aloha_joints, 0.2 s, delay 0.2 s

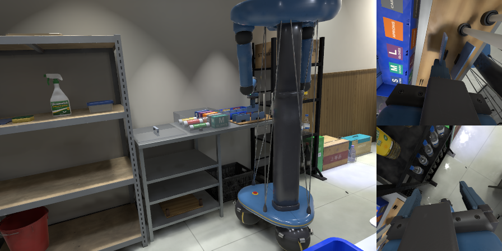R joints 30 1 128 0 -103 0, 432 -420 1055, 37 -21 -91, -50 -87 0, 94. L joints -27 7 96 0 -104 -37, 436 31 914, 0 0 -100, -91 -43 0, 3. Torso joints 788. Base. Camera -1512 728 1234, 97 -5 -22, -7 -99 -7
[-0.477, 0.130, 1.682, 0.001, -1.810, -0.654, 0.03, 0.525, 0.010, 2.227, 0.001, -1.799, -0.003, 1.00, 0.788, 0.000, 0.000, 0.000]

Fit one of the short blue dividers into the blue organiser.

[-0.340, 0.249, 1.609, 0.001, -1.856, -0.332, 0.00, 0.525, 0.009, 2.229, 0.001, -1.800, -0.003, 1.00, 0.788, 0.000, 0.000, 0.000]
